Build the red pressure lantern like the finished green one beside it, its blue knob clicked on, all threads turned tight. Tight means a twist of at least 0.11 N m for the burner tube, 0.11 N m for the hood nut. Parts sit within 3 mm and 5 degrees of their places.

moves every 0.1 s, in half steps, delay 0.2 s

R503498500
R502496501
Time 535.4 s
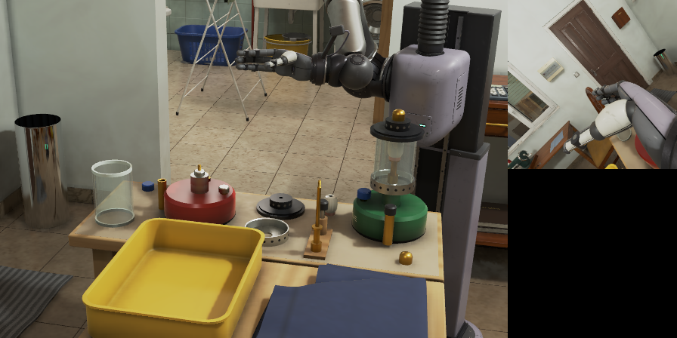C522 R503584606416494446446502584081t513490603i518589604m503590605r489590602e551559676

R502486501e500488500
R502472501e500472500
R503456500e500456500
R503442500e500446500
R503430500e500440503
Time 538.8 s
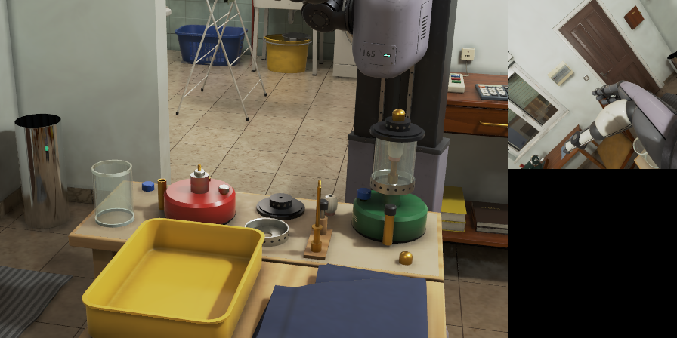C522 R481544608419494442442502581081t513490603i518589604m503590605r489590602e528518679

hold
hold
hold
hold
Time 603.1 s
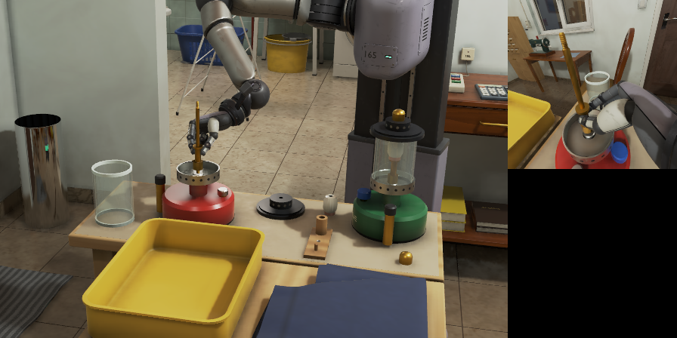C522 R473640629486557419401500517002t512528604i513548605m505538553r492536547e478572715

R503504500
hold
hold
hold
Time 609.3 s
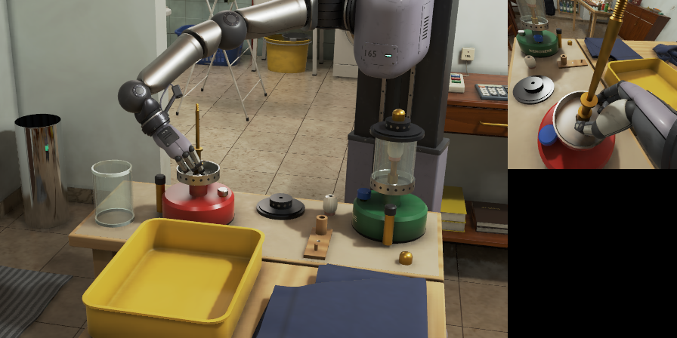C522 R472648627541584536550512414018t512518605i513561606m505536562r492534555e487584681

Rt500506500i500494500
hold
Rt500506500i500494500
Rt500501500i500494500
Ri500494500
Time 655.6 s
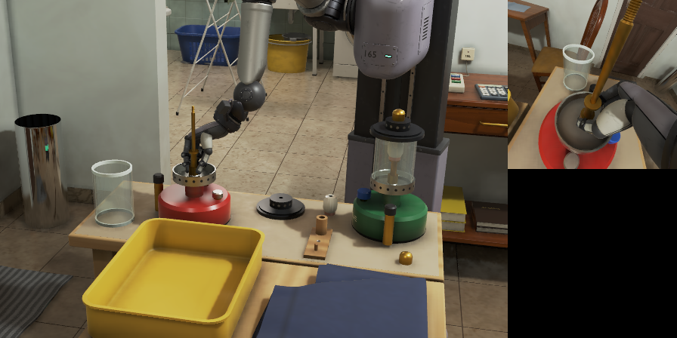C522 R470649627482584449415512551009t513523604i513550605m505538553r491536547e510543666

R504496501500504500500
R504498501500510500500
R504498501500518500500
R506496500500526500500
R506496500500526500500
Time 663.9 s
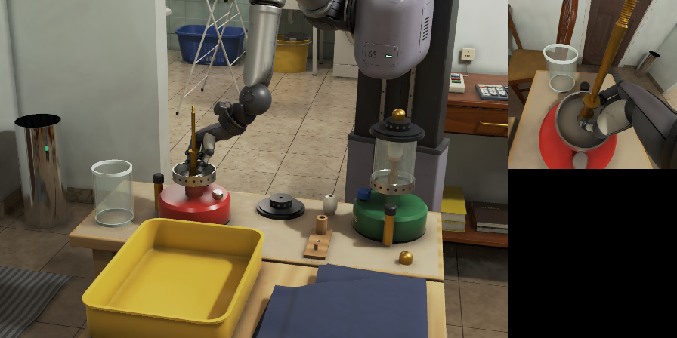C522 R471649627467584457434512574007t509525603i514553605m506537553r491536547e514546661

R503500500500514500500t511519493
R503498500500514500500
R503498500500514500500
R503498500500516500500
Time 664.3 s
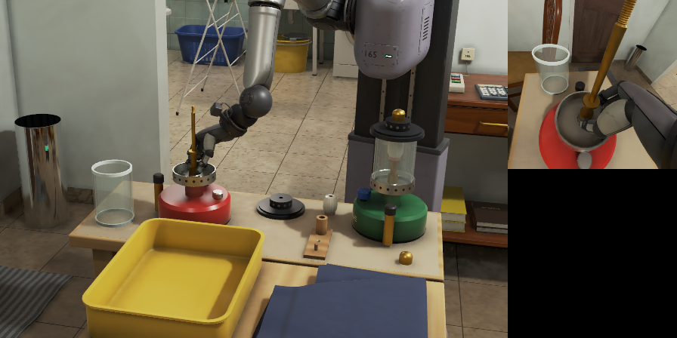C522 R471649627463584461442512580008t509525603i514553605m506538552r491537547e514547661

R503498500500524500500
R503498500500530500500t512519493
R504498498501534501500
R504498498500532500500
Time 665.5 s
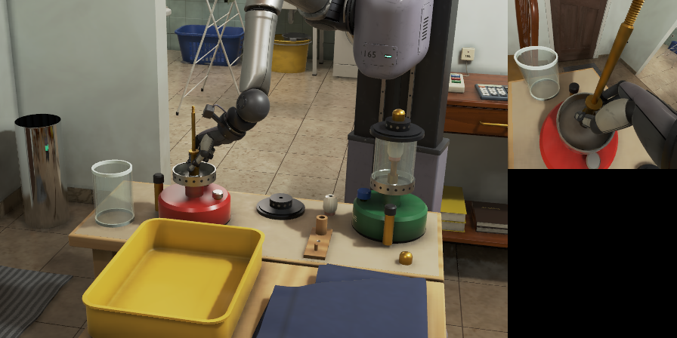C522 R470649627456584468457511590003t521528603i514550605m506538552r491537547e512550660

hold
R504498501
Rt496516494
Rt496514495i503484493
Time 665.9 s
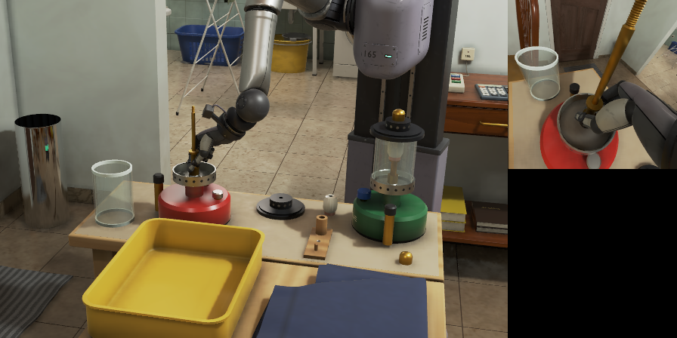C522 R470649627456584469457511590003t520528604i514550605m506538552r491537547e512550660

R509498502t498506498i501493497
R511498502499496499500t501500500i499501500
Rt501498500i499502500
R511498502t500497500i499503500
Rt499496500i500503500
Rt496493500i499506500m500499503r500499503
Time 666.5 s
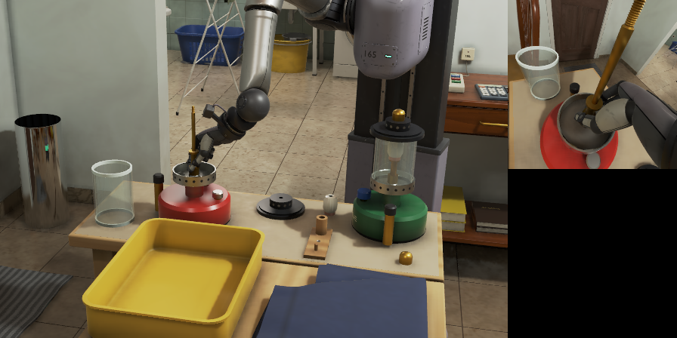C522 R471649627457584468456511589006t522526604i514553605m506538552r491537547e512550660

Rt492493500i499507500m500499505r500498505
Ri499506500m500500506r500498505
Ri499502500m500500505r500498505
Rt498500500m500500505r500499504
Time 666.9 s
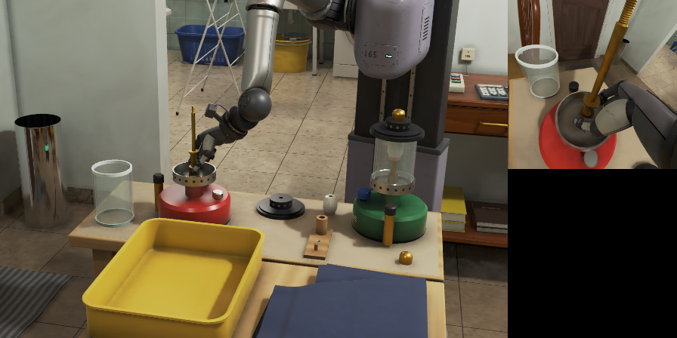C522 R472649627457584468456512589017t516519604i513560605m506537556r491535550e513550660

Ri500499500
R501498501
Rm500500501
R500498503r500500501
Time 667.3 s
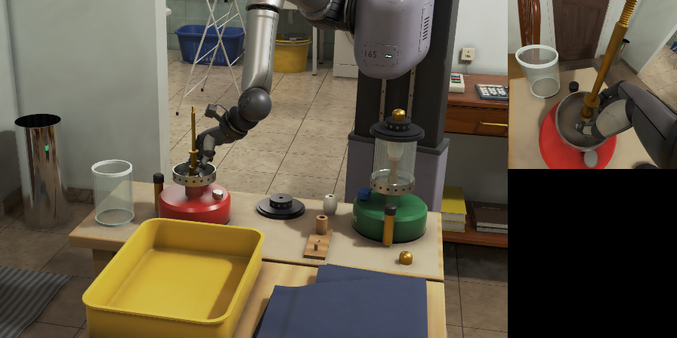C522 R471649627457584468456512589018t513518604i512561605m506537562r491534555e513550660

hold
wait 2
R503498500499498501500
R503498500500494500500
R503498500500492500500
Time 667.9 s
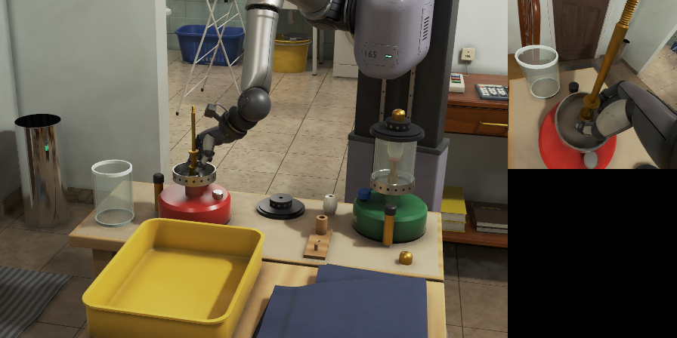C522 R471649627457584467456512589018t513518604i512561605m506537562r491534556e512549661

R501498501500490500500
R503498503500484500500
R502496504499474501500
R502496504499450501500
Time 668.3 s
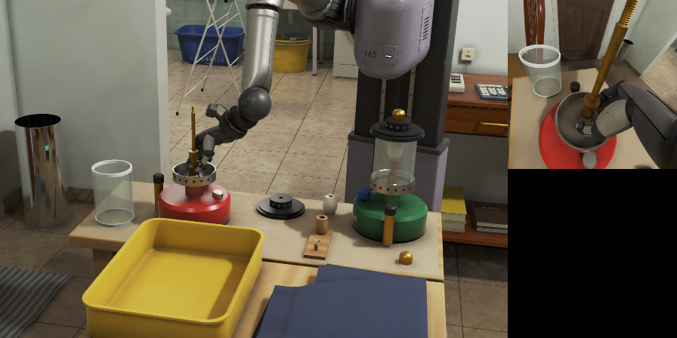C522 R471649627459584465452512587018t513518604i512561605m506537562r491534556e513549661

R500496506499426501500
R499498507500410500500
R500500508501404499500
R502502507503416497500
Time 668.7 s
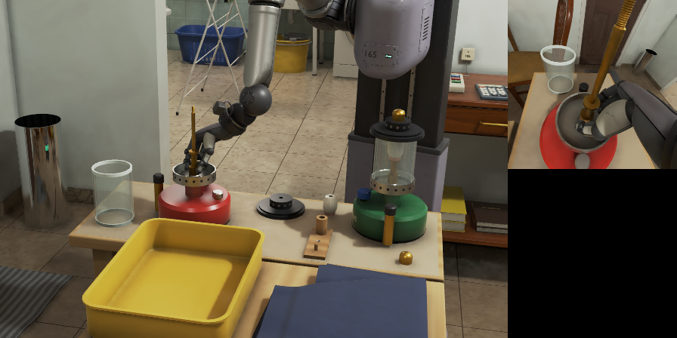C522 R471648627472583452424512564018t513518604i512560605m506537562r491534556e514544662

R503500506503432497500
R503500503501456499500
hold
hold
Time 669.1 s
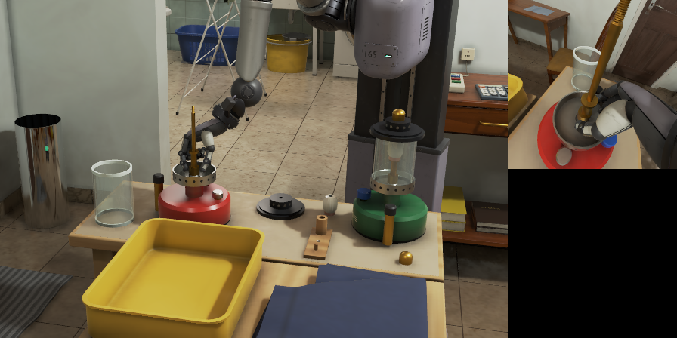C522 R471649628494584446405512530018t513518604i512560605m506537562r491534556e509541668

hold
hold
hold
R499498499
R497500497
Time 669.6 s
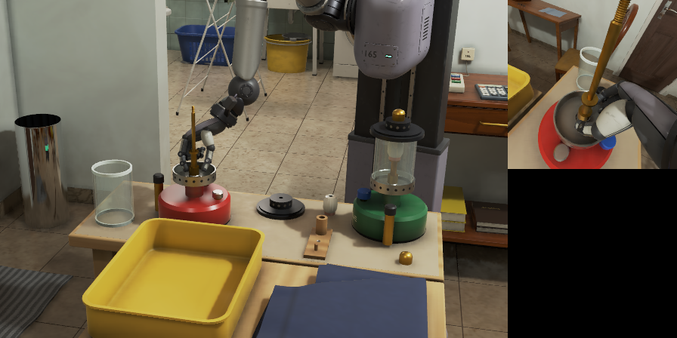C522 R472649628496584446404512526018t513518604i512560605m506537562r491534556e508541669

hold
hold
hold
hold
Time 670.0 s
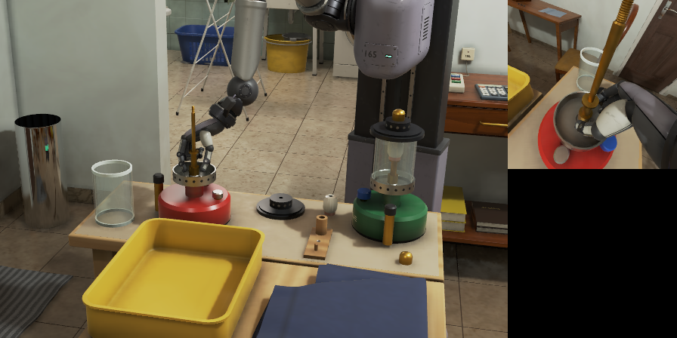C522 R471649627496584446404512526018t513518604i512560605m506537562r491534556e507541669

Rt499504500i500496500
hold
Ri500496500
Rt500503500i500496500
Rt500498500i500496500
Ri500496500
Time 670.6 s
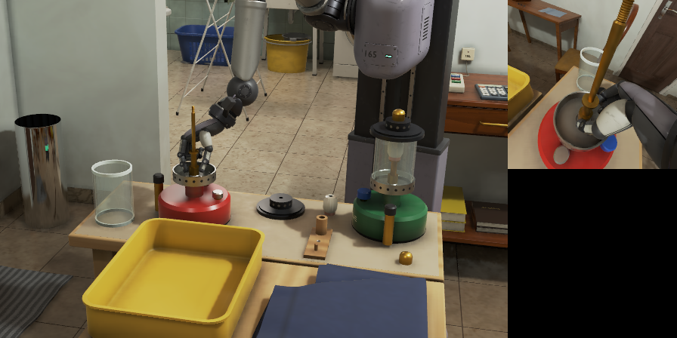C522 R471649627496584446404512526013t512521604i513557605m506537562r491534556e507541669

Ri500495500
Rt501507499i501494498r500500499
Rt501516496i502487495m500500498r500500497
Rt502518495i503484493m500500497
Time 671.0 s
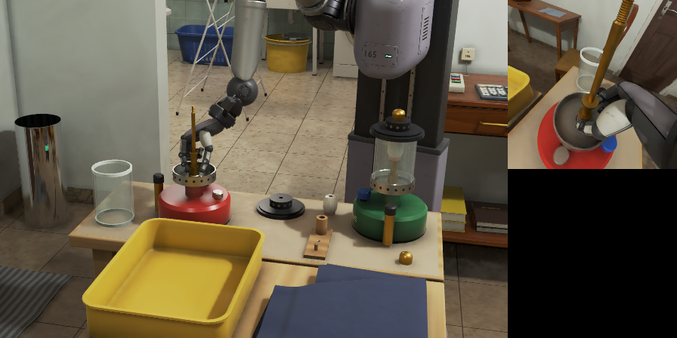C522 R471649627496584446404512526012t512521604i513553605m506537562r491534555e507541669

R504498501499502501500t501514497i502487496
R504498501499508501500t502514497m500500497r500500498
R504498501500516500500i502486495r500500498
R506498500500524500500t503514496m500500497r500500498
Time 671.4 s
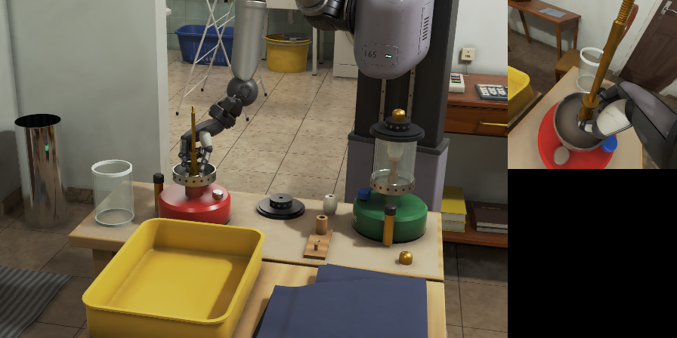C522 R471649627495584446404512527009t512523604i513552605m506537559r491534552e508541669

R506498500500530500500t503515495i503485494r500500498
R506498500500534500500t502512497i502488496m500500497r500501498
R507498498500536500500t502509498i501490497r500501498
R506498497500536500500t503507499i501492498m500500498r500501498
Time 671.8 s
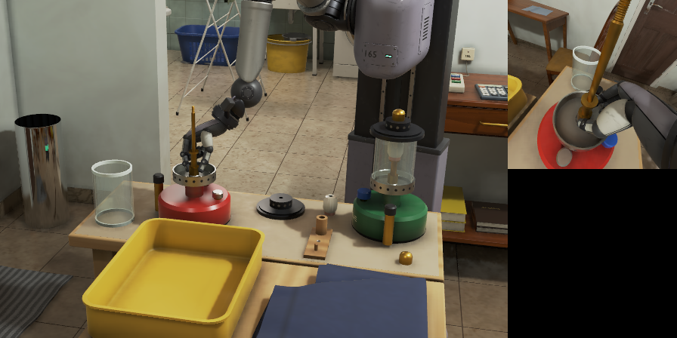C522 R471649628488584447409512541009t511523604i513552605m506537556r491534550e512542665

R504498498500536500500t504510498i501490497m500501498
R504498498500536500500t504512497i502488496r500501498
R504498498500532500500t505514496i502486495
R506498500500524500500t505515496r500501499
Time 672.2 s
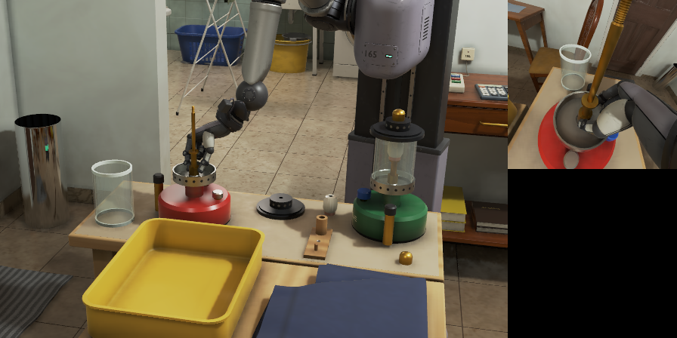C522 R471649627479584450418512556009t511523604i513552605m506537553r491535548e516542662

R506498500500518500500t505517495i503483494
R504498501500514500500t505519494i503481493
R503498500500512500500t506520493i503480492
R503500500500512500500
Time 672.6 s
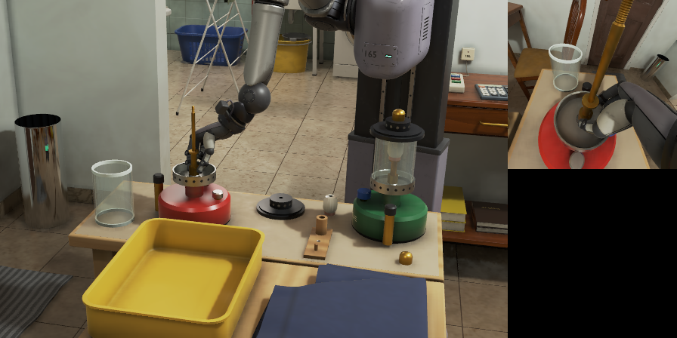C522 R471649627472584453426512566008t510524604i513552605m506538553r491536547e517544661

R506498500500516500500t507520493
R506498500500524500500
R506500500500530500500
R506500500500534500500
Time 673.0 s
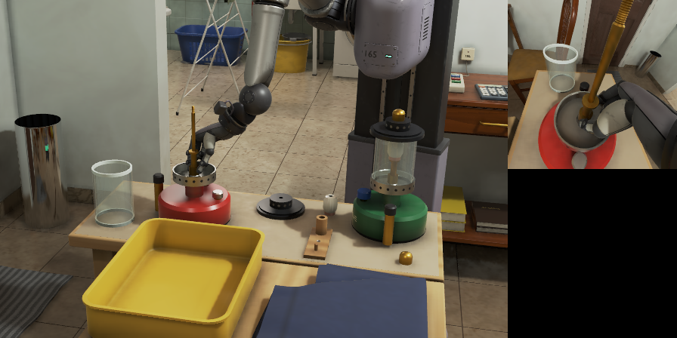C522 R471649627468584456431512572008t510525604i513552605m506538553r491536547e517544661

R507500498500536500500
R507500498500536500500t510519494
R506500500500532500500
R504498498500524500500
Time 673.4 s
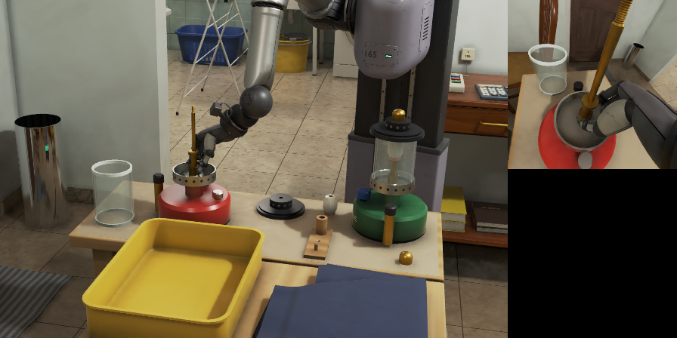C522 R472649627460584463448512584007t508525603i514552605m506538553r491536547e515547660

R498498496500518500500
R498498496500514500500
R498498496499514501500
R498498496499512501500
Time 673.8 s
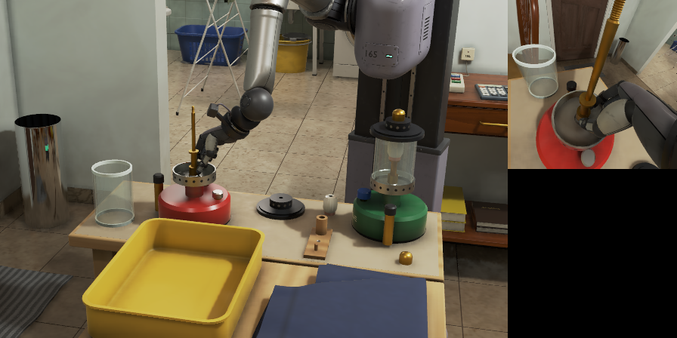C522 R473649628456584468458512590007t510526604i513551605m506538553r491536547e514549659

R498498496499514501500
R497498494500514500500
R496498496500514500500t510519493
R496498496
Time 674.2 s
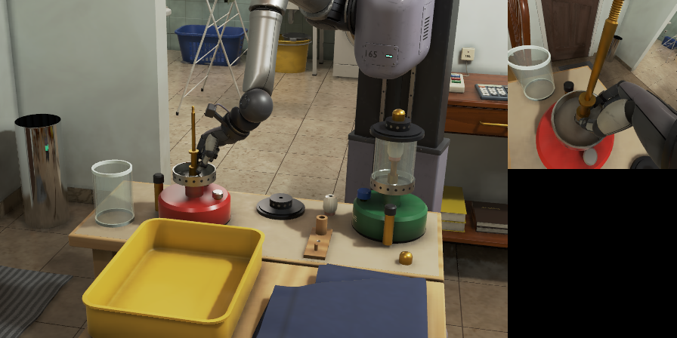C522 R473649628454584472465512593006t510526604i514551605m506538553r491536547e514551659

hold
hold
hold
R500500500500500500500
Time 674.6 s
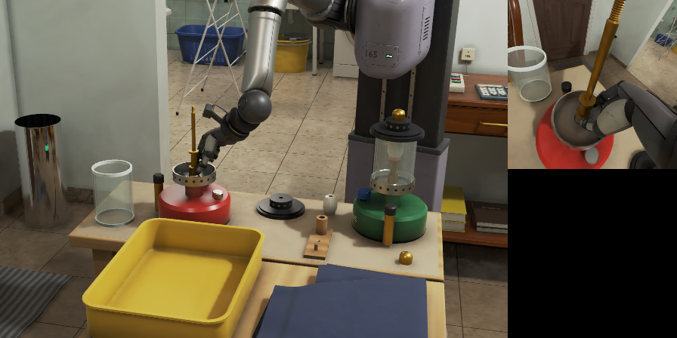C522 R473649628453584474469512594006t510526603i514552605m506538553r491536547e514551659

hold
Rt511518493
hold
Ri503484493
hold
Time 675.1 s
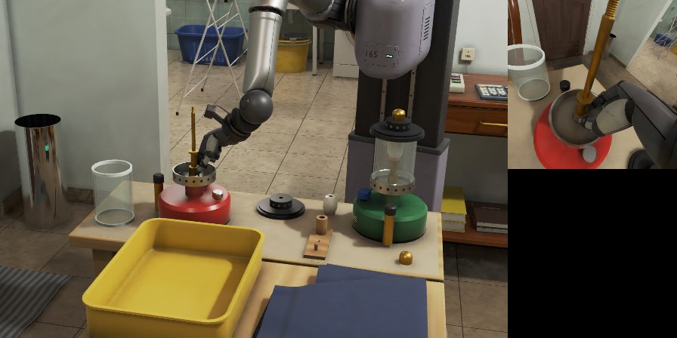C522 R474649628454585474469512594004t514527603i513549604m506538553r491536547e514551659

hold
R490496499499498501500t505517494i502487495
R489496498499498504500t502508498i500494498
Rt500499500i500501500
R489496498t501498500i500501500
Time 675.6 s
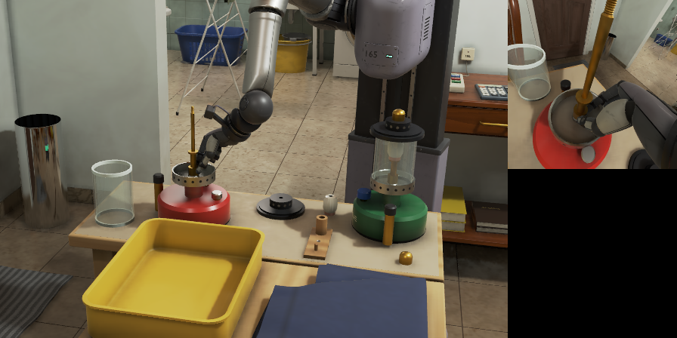C522 R474649627453585474468512594005t514526604i513548604m506538553r491536547e514551659

Rt501498500i500502500
Rt502497500i500503500
Rt501495500i500507500m500500502r500499503
Rt501495500i500508500m500499506r500498505
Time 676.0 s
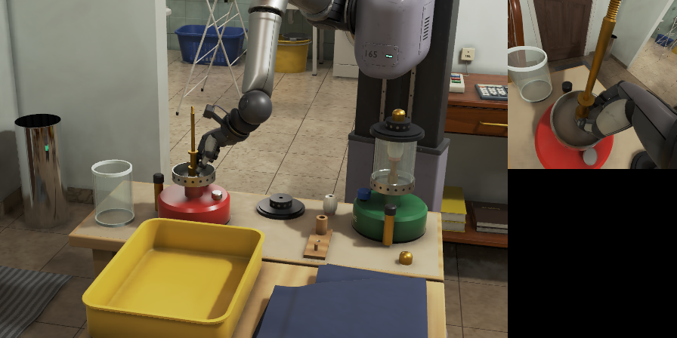C522 R472649627453584473468512594011t513521604i513553605m506538553r491536547e514552659

Rm500498506r501498506
R501498501500498500500t499499500m499499506r500499505
R500498500500490500500m499500504r500500504
R499498499500484500500
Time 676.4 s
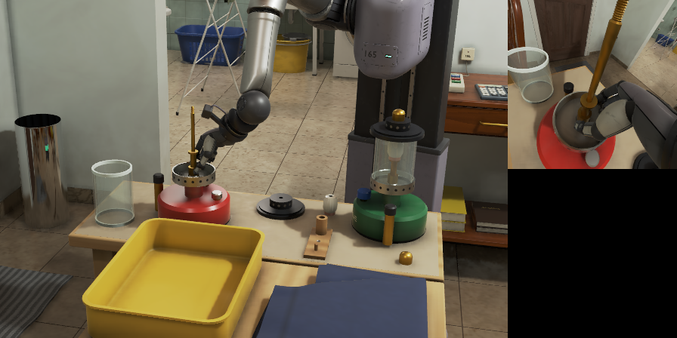C522 R472649627452584473468512594019t514517604i513560605m506536559r492534553e514552659

R500498497500486500500m500500502
hold
R503496500500496500500
hold
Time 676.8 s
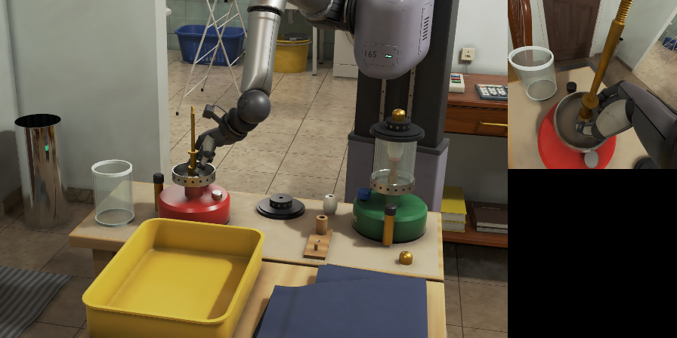C522 R471649627455584470461512592019t513518604i513561605m505536562r491534555e514551659

hold
hold
R501500501500498500500
R501500501500494500500
R501498501500492500500
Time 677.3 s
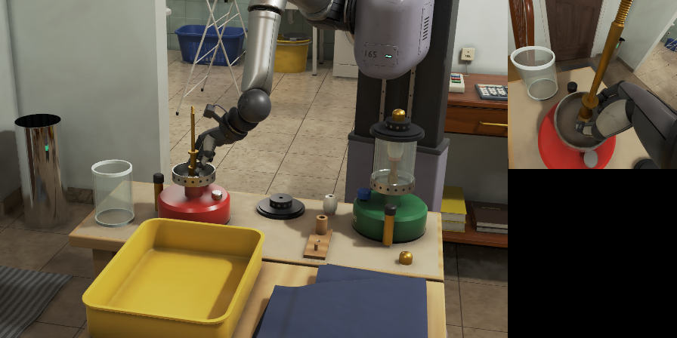C522 R471649627455584470461512591018t513518604i513561605m505536562r491534555e514550659

R501498501500490500500
R501498501500488500500
R501498501500484500500
R499498501499470501500
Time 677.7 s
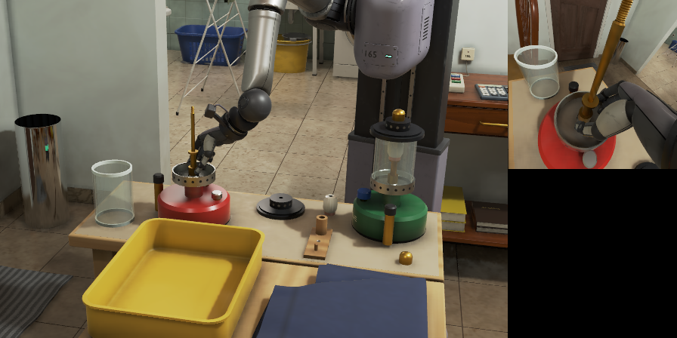C522 R471649627456584468457512589018t513518604i513561605m505536562r491534555e514550659

R497498503499456501500
R499498504500454500500
R502498504501460499500
R503498503501474499500
